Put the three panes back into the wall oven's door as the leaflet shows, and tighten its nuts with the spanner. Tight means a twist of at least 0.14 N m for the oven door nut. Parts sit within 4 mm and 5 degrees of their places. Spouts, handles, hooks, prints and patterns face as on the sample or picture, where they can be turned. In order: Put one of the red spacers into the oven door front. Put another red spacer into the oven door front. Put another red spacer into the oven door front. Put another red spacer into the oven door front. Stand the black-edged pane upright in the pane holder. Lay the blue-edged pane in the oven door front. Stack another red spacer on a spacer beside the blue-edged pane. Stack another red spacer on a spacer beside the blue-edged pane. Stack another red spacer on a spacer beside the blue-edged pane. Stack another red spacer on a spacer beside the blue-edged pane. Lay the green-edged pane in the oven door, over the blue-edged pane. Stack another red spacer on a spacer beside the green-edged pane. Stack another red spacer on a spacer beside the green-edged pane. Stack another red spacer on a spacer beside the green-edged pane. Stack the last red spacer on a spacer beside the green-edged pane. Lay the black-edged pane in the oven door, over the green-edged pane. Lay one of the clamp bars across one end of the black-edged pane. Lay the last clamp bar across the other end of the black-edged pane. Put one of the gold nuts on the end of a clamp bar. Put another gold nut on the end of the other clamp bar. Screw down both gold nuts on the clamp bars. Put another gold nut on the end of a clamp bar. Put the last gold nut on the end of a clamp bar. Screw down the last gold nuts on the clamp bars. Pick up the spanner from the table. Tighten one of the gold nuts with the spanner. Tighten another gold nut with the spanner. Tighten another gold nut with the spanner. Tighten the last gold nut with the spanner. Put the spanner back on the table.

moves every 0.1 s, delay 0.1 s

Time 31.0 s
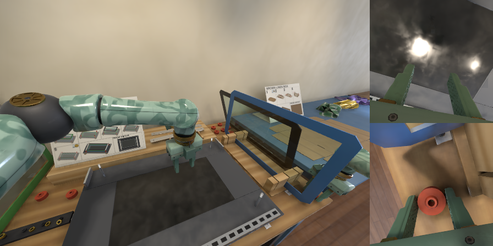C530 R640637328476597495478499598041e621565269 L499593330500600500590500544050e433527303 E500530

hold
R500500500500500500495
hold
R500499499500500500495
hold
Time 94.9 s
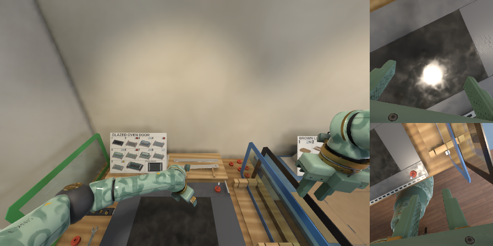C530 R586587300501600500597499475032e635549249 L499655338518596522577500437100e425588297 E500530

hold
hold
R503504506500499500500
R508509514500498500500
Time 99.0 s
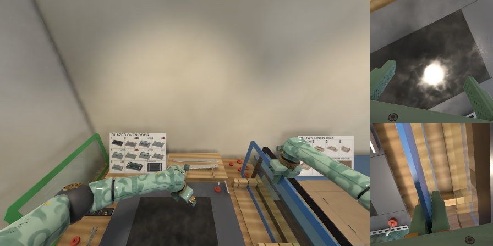C530 R611637344499600498600501498004e617575272 L498656338517596521577501437100e424587296 E500530

R500462501
R500457500
R500457499
R500455495
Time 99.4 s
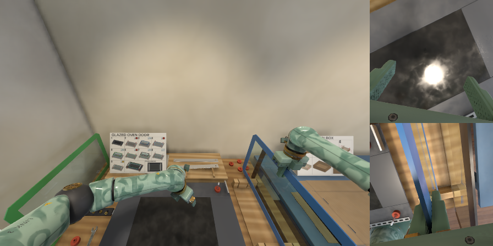C530 R611623343499600498600501499004e619570272 L498656338517596521577501437100e424588296 E500530

R499453490
R498452487
R498456488503500500500
R498464492
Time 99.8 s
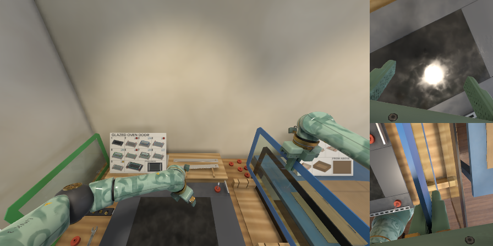C530 R611607339501600497600499499004e623562270 L498656338517596521577501437100e424588296 E500530

R498473495
R499482497
R499489497
hold
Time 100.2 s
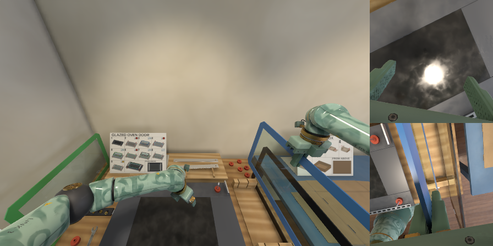C530 R611599337500600499600500498004e626558267 L498656338517596521577501437100e424588296 E500530

hold
hold
hold
L498499498
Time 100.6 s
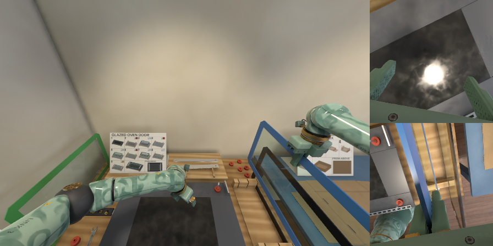C530 R611599337500600499600500498004e626558266 L498656338517596521577501437100e424588297 E500530

L497498498
L498498497
hold
hold
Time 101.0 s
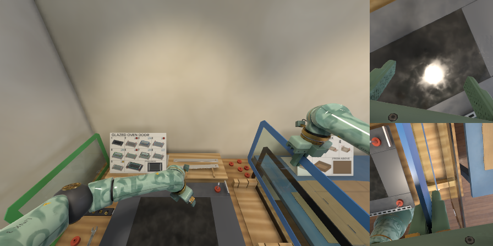C530 R611599337500600500600500498004e626558266 L498656338517596521577501437100e424587296 E500530

hold
B499501502
B496506507
B490512515
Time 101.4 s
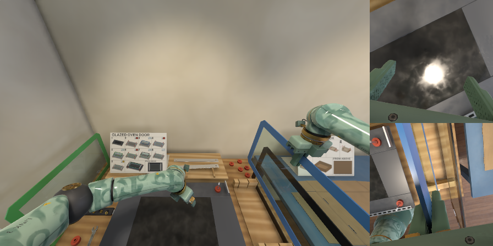C530 R611599337501600500600499498004e626558266 L497656337516596521577501437100e424587297 E500530

B485519523
R493490498 B481525530
B476529536
B473533541
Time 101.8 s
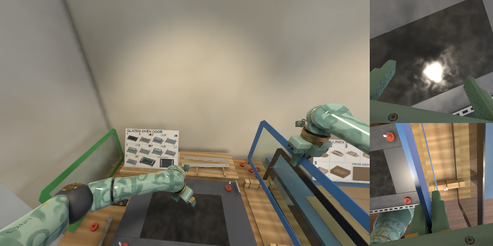C530 R611599337501600500600499498004e629558265 L498656337516596521577501437100e426587298 E500530

B470536545
B469537546
B469538547
B470537545
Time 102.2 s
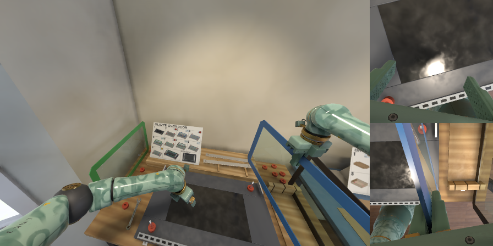C530 R611599337501600501600499498004e629558265 L498656337517596521577501437100e427587299 E500530

B471535543
B474531539
B478527534
R502495496 B482522527
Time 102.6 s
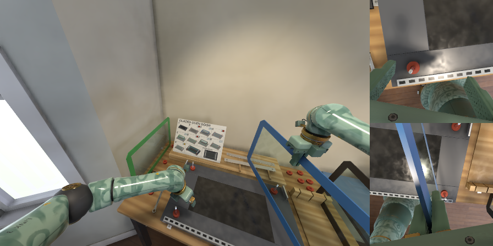C530 R611599337500600501600500499004e629558266 L498656338517596521577501437100e427587299 E500530

B488516519
B493510512
hold
hold
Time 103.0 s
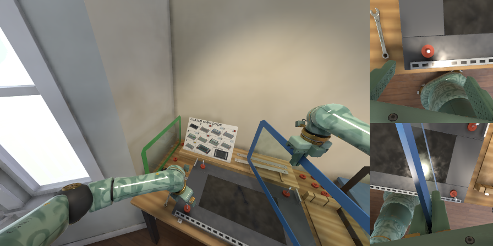C530 R611599337500600502600500499004e627558266 L498656338517596521577501437100e425588297 E500530

hold
hold
hold
hold
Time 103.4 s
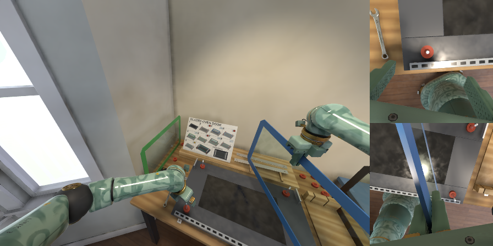C530 R611599337501600502600499499004e626558266 L498656337517596521577501437100e424587296 E500530

hold
hold
hold
hold
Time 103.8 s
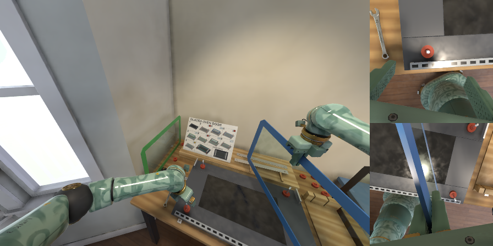C530 R611599337500600503600500499004e626558266 L498656337517596521577501437100e424587296 E500530

R495491504505497500500
R492491508508493500500
R491493506500490500500
R490496505494487500500
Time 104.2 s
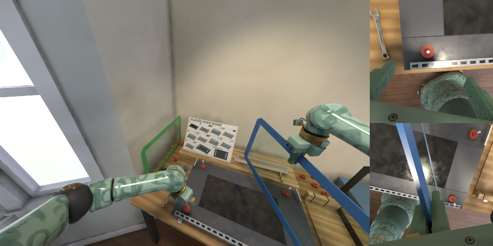C530 R609599339501600506600499506004e626559266 L498656337517596521577501437100e424587296 E500530

R486494514501484500500
R484492517506483500500
R486493511500484500500
R487495509496483499500
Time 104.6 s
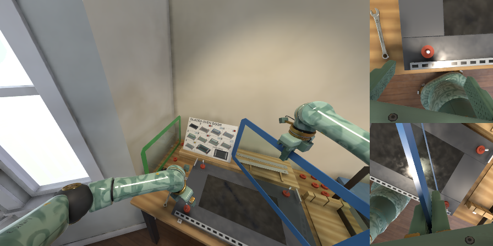C530 R604599345500600505595499531004e622561272 L498656337517596521577501437100e424587296 E500530

R485494514501483499500
R485492517505483500500
R486494511499484500500
R487494509496484499500
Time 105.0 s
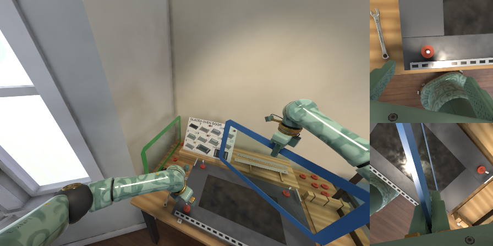C530 R599600352499600504582499557004e616563280 L498656337517596521577501437100e424587296 E500530

R486492514502483499500
R485491516505483501500
R487493511499484500500
R488494510496485498500
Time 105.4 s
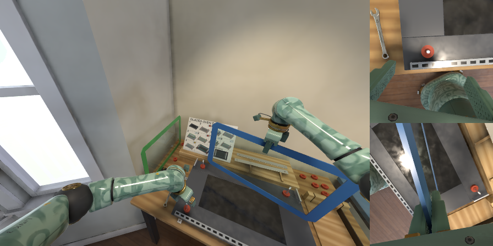C530 R593601358499600502563499578004e609564286 L498656337517596521577501437100e424587296 E500530

R489492514504487498500
R490491512508489499500
R494491506506492497500
R498492504506495494500
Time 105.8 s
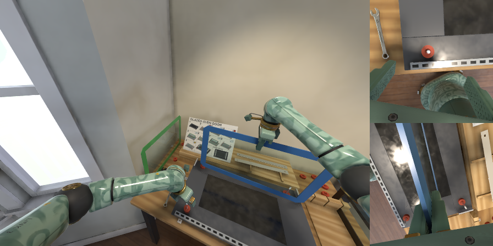C530 R588601364501600508545493589004e603565290 L498656337517596521577501437100e424587296 E500530

R499491505513497493500
R500491502516499493500
R500494495514501494500
R499497489514501493500e513516481
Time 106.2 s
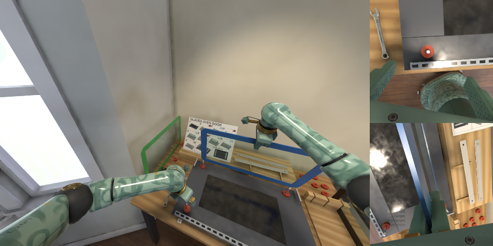C530 R588602366511596527539471587004e606570287 L498656337517596521577501437100e424587296 E500530

R494501482517500492500e517520474
R490506475517500492500e519517470
R488511470515500492500e518514470
R487514468516499492500e515514470
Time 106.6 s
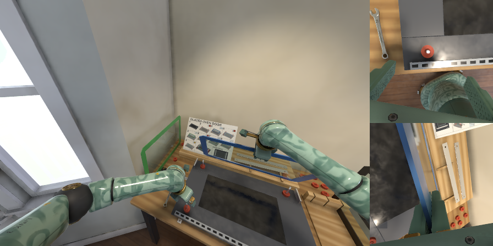C530 R584607358522585549536447577004e612578276 L498656337517596521577501437100e424588296 E500530

R487517469518499492500e512516469
R488519470517499492500e508516472
R490521473517500490500e503517476
R490523475518501490500
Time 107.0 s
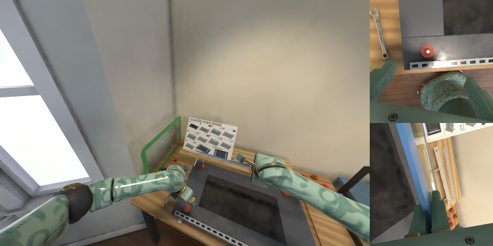C530 R579618346529568567529427562004e617585263 L498656337517596521577501437100e424587296 E500530

R490524477519500491500
R490526478519499491500
R493527481518500490500
R495527484517502490500
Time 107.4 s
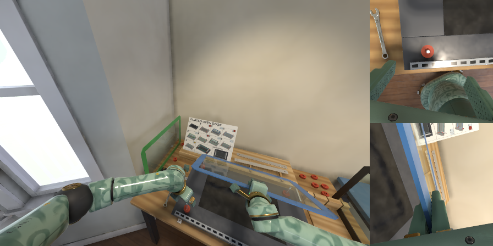C530 R575633337534547582521412542004e616594253 L498656337517596521577501437100e424587296 E500530

R495527488517501490500
R495527490516500491500
R497526492516500492500e480518497
R499525493515502491500
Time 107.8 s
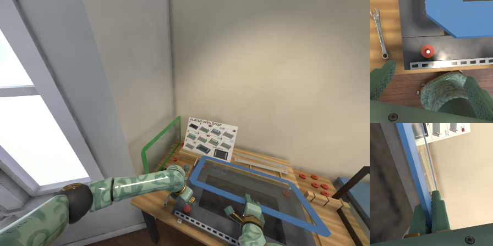C530 R573648332537529588513404526004e609603248 L498656337517596521577501437100e424587296 E500530

R499517495513501492500
R498510496511500494500
R498501497
R500494499508501495500
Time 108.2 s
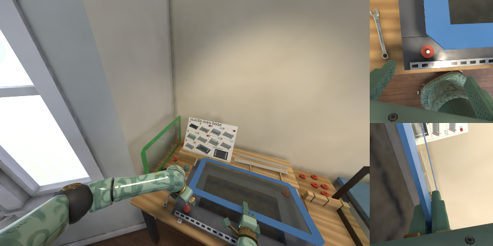C530 R572659331539520590510402518004e602608248 L498656337517596521577501437100e424587296 E500530

R501491500
hold
R501493500
R501499500509500495500
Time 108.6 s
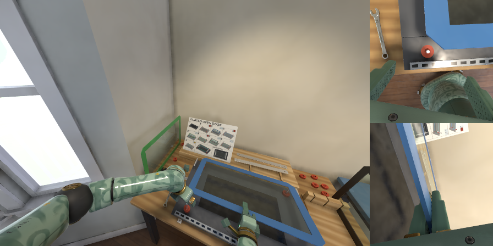C530 R572659331539521590509402519004e601609248 L498656337517596521577501437100e424587296 E500530

R501506501510501495500
R500514500
R499518499
R499520498
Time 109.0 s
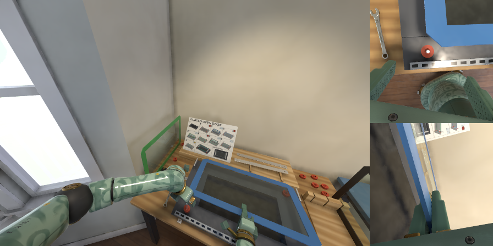C530 R572666331540518590508402516004e598611248 L498656337517596521577501437100e424588296 E500530

R499519498
R500515498
R500511499
R500505499
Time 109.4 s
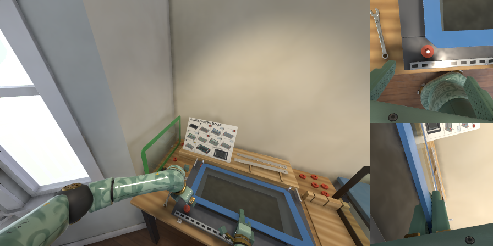C530 R572677331540519590508402517004e590615249 L498656337517596521577501437100e424588296 E500530

R500498499
R500495498507500496500
R500494498505500497500
R500494499504501498500
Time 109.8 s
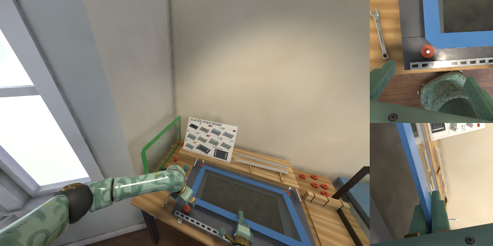C530 R572680331539520590508402518004e587616250 L498656337517596521577501437100e424587296 E500530

R501495499504501498500
hold
hold
R500499498506501497500
R500503497508501497500
